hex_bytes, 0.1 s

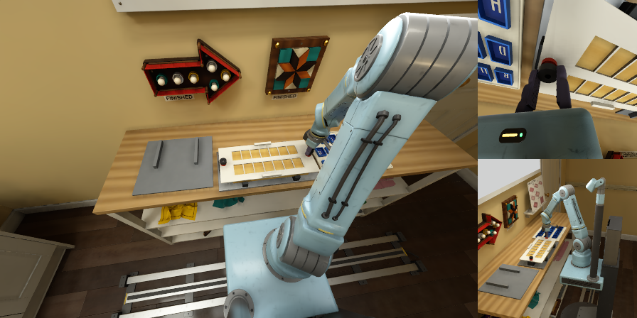R 300 532 434, 1 100 -1, -76 0 -65, 27. Base. Camera 614, 0 80 60, 100 0 0

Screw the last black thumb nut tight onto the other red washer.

7D97FA8007F8802AD3FC6800800800
